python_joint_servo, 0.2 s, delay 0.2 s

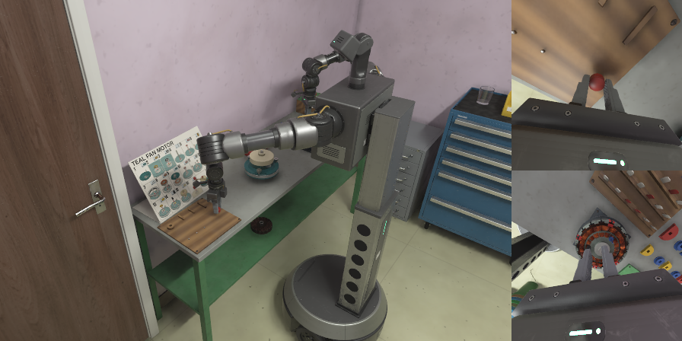R joints 107 53 -119 118 -72 3 -75, 448 -367 185, 0 1 -100, 73 -68 -1, 19. L joints 87 53 -122 102 -57 -8 -22, 450 406 35, 0 0 -100, 37 -93 0, 27. Torso joints 804. Base. Camera -483 1387 1121, 49 -67 -55, -81 -59 0
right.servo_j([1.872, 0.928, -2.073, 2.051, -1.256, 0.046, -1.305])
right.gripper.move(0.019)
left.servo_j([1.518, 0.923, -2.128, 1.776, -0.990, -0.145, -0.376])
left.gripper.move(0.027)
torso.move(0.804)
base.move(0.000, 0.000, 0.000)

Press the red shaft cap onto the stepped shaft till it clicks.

right.servo_j([1.869, 0.926, -2.080, 2.047, -1.249, 0.042, -1.307])
left.servo_j([1.627, 0.812, -2.099, 1.918, -1.095, -0.124, -0.274])
left.gripper.move(0.017)
torso.move(0.806)
